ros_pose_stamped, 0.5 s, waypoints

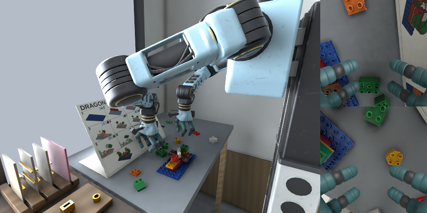R 327 -67 65, 0 1 -100, 72 -69 -1, 41, tips 19 -29 113, 19 28 113, -19 28 113, -19 -28 113. L 401 129 51, 0 0 -100, 98 -22 0, 40, tips 19 28 112, 19 -28 112, -19 -28 112, -19 28 112. Base. Camera 11 646 421, 52 -81 -26, -84 -54 0
right_pose: {position: {x: 0.3272, y: -0.0671, z: 0.0647}, orientation: {x: -0.920, y: -0.392, z: -0.001, w: 0.003}}
right_gripper: {position: 0.0409}
right_thumb: {thumb_x: 0.0186, thumb_y: -0.0287, thumb_z: 0.1128}
right_index: {index_x: 0.0186, index_y: 0.0284, index_z: 0.1126}
right_middle: {middle_x: -0.0186, middle_y: 0.0282, middle_z: 0.1125}
right_ring: {ring_x: -0.0186, ring_y: -0.0283, ring_z: 0.1126}
left_pose: {position: {x: 0.4014, y: 0.1286, z: 0.0506}, orientation: {x: -0.782, y: -0.624, z: 0.002, w: 0.000}}
left_gripper: {position: 0.0398}
left_thumb: {thumb_x: 0.0186, thumb_y: 0.0282, thumb_z: 0.1124}
left_index: {index_x: 0.0186, index_y: -0.0279, index_z: 0.1121}
left_middle: {middle_x: -0.0186, middle_y: -0.0282, middle_z: 0.1124}
left_ring: {ring_x: -0.0186, ring_y: 0.0282, ring_z: 0.1125}
base: {forward: 0.0000, left: 0.0000, turn_left: 0.000}

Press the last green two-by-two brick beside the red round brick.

right_pose: {position: {x: 0.3889, y: -0.1631, z: 0.0535}, orientation: {x: -0.993, y: 0.116, z: -0.001, w: -0.002}}
right_gripper: {position: 0.0406}
right_thumb: {thumb_x: 0.0185, thumb_y: -0.0286, thumb_z: 0.1128}
right_index: {index_x: 0.0186, index_y: 0.0286, index_z: 0.1120}
right_middle: {middle_x: -0.0186, middle_y: 0.0277, middle_z: 0.1121}
right_ring: {ring_x: -0.0186, ring_y: -0.0278, ring_z: 0.1122}
left_pose: {position: {x: 0.3961, y: 0.0823, z: 0.0473}, orientation: {x: -0.989, y: -0.150, z: 0.000, w: 0.000}}
left_gripper: {position: 0.0396}
left_thumb: {thumb_x: 0.0186, thumb_y: 0.0288, thumb_z: 0.1122}
left_index: {index_x: 0.0186, index_y: -0.0282, index_z: 0.1122}
left_middle: {middle_x: -0.0186, middle_y: -0.0285, middle_z: 0.1125}
left_ring: {ring_x: -0.0186, ring_y: 0.0285, ring_z: 0.1126}
base: {forward: 0.0003, left: -0.0003, turn_left: -0.001}
